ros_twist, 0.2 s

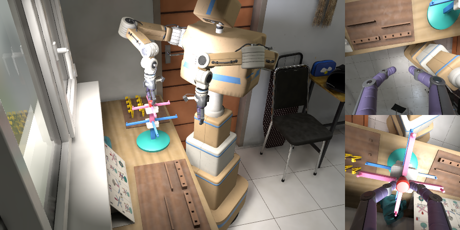R 313 -240 297, 1 0 -100, 45 89 0, 24, tips 0 -20 145, 0 21 146. L 356 119 350, 0 0 -100, -72 -70 0, 27, tips 0 22 146, 0 -22 147. Base. Camera 1355 735 1177, -65 -51 -57, -62 79 -1

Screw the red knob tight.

right_twist: {linear: {x: 0.002, y: 0.003, z: 0.000}, angular: {x: 0.02, y: -0.02, z: -2.01}}
right_gripper: {position: 0.009}
right_thumb: {thumb_x: 0.000, thumb_y: 0.000, thumb_z: 0.000}
right_index: {index_x: 0.000, index_y: 0.000, index_z: 0.000}
left_twist: {linear: {x: 0.000, y: 0.000, z: 0.000}, angular: {x: 0.00, y: 0.00, z: 0.00}}
left_gripper: {position: 0.028}
left_thumb: {thumb_x: 0.000, thumb_y: 0.000, thumb_z: 0.000}
left_index: {index_x: 0.000, index_y: 0.000, index_z: 0.000}
cmd_vel: {linear: {x: 0.000, y: 0.000}, angular: {z: 0.00}}
